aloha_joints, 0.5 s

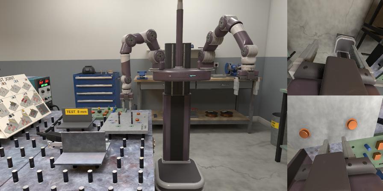R joints 62 24 67 90 -3 -1 -59, 180 -415 99, 0 -1 -100, 0 -100 1, 39. L joints 12 42 8 88 0 43 -12, 510 283 279, 0 0 -100, 0 -100 0, 94. Torso joints 811. Base. Camera 1580 -249 481, -98 -3 -19, -3 100 -2
[0.210, 0.734, 0.134, 1.531, 0.002, 0.745, -0.212, 1.00, 1.088, 0.412, 1.165, 1.579, -0.053, -0.025, -1.030, 0.41, 0.811, 0.000, 0.000, 0.000]

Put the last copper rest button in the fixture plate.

[0.209, 0.736, 0.133, 1.528, 0.001, 0.746, -0.210, 1.00, 1.552, 0.601, 0.981, 1.563, -0.346, -0.009, -1.203, 0.41, 0.811, 0.000, 0.000, 0.000]
